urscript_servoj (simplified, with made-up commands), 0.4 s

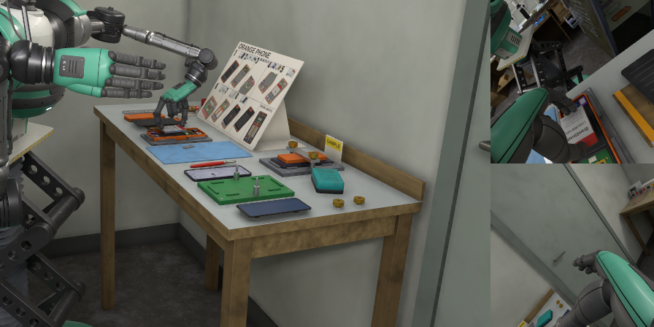R joints 21 18 55 139 -105 91 -121, 394 -346 1167, 54 82 -20, 84 -54 9, 96, tips 15 -12 123, 21 106 124, 4 106 125, -13 107 122, -28 104 102. L joints 99 84 -104 97 115 -103 -135, 332 423 870, 1 -1 -100, 85 53 0, 52, tips 14 -16 124, 23 -82 126, 7 -84 126, -10 -42 56, -22 -42 51. Torso joints 228. Camera 645 -1410 1354, -4 95 -31, 100 7 7
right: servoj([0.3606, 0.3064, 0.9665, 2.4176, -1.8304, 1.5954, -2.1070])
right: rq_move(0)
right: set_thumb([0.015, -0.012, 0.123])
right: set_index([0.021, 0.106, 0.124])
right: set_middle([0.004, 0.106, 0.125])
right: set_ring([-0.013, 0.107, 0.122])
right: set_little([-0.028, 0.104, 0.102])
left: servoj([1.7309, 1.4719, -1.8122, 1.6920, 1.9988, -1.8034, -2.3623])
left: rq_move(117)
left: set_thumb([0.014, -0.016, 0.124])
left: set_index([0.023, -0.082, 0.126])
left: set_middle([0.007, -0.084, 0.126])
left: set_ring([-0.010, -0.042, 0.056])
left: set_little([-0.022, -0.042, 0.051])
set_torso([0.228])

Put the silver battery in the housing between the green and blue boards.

left: servoj([1.7170, 1.4513, -1.8180, 1.6763, 1.9888, -1.8142, -2.3823])
left: rq_move(156)
left: set_thumb([0.016, -0.031, 0.121])
left: set_index([0.023, -0.076, 0.125])
left: set_middle([0.006, -0.075, 0.124])
left: set_ring([-0.010, -0.041, 0.057])
